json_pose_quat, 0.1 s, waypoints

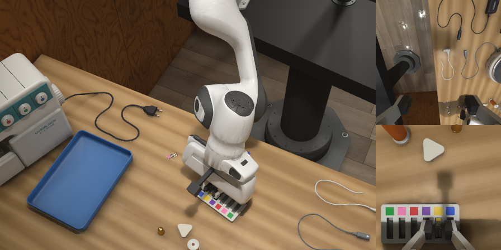R 751 53 24, 38 -4 -92, -10 -100 0, 17. L 520 399 230, 2 -2 -100, 100 6 2, 80. Camera 1202 385 1141, -43 -37 -83, -58 82 -6
{"right": {"position": [0.751, 0.053, 0.024], "rotation": [0.009, 0.980, -0.047, 0.194], "gripper": 0.017}, "left": {"position": [0.520, 0.399, 0.230], "rotation": [0.015, 0.687, 0.727, 0.000], "gripper": 0.080}}

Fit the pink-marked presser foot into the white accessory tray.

{"right": {"position": [0.748, 0.043, 0.039], "rotation": [0.009, 0.981, -0.044, 0.190], "gripper": 0.026}, "left": {"position": [0.520, 0.400, 0.229], "rotation": [0.017, 0.690, 0.724, 0.002]}}
